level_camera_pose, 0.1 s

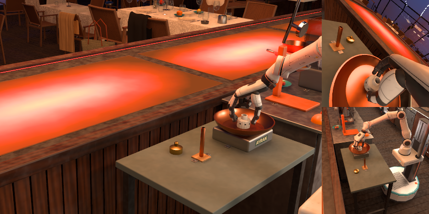R 400 748 1851, 0 100 2, -91 0 41, 61, tips 21 25 177, 34 108 178, 9 108 178, -14 57 94, -31 56 85. Base. Camera 1673, 1 36 93, 100 -3 0
R600687713500600502409500541061t500500500i500500500m500500500r500500500l500500500 B500500500

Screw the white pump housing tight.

R600687713500600501405500531061
